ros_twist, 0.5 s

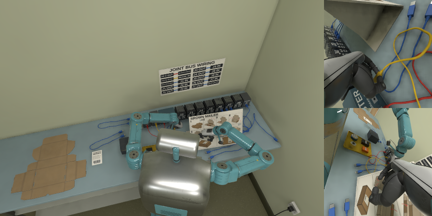R 386 -167 182, 2 0 -100, 24 97 0, 14, tips 17 27 107, 17 68 108, 6 43 74. L 524 89 66, 16 49 -86, -37 84 41, 2, tips 19 -34 106, 19 -56 108, 7 -45 63. Base. Camera -403 -62 1492, 61 16 -78, 19 -98 -5

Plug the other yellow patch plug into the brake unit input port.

right_twist: {linear: {x: 0.000, y: 0.000, z: 0.000}, angular: {x: 0.00, y: 0.00, z: 0.00}}
right_gripper: {position: 0.014}
right_thumb: {thumb_x: 0.000, thumb_y: 0.000, thumb_z: 0.000}
right_index: {index_x: 0.000, index_y: 0.000, index_z: 0.000}
right_middle: {middle_x: 0.000, middle_y: 0.000, middle_z: 0.000}
left_twist: {linear: {x: -0.020, y: -0.005, z: -0.054}, angular: {x: 0.00, y: 0.00, z: 0.00}}
left_gripper: {position: 0.000}
left_thumb: {thumb_x: 0.000, thumb_y: 0.000, thumb_z: 0.000}
left_index: {index_x: 0.000, index_y: 0.000, index_z: 0.000}
left_middle: {middle_x: 0.000, middle_y: 0.000, middle_z: 0.000}
cmd_vel: {linear: {x: 0.000, y: 0.000}, angular: {z: 0.000}}
